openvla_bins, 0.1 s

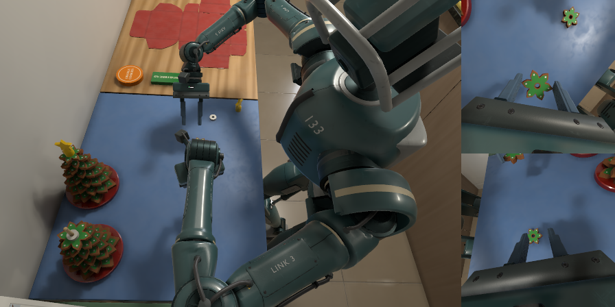R -124 -103 943, -2 98 22, -100 0 -9, 39. L -89 71 797, -15 33 93, 93 -27 24, 62. Base. Camera 829, 6 -55 -84

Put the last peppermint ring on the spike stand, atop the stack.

137 117 142 130 124 120 90 112 131 113 127 127 126 122 128 128 128
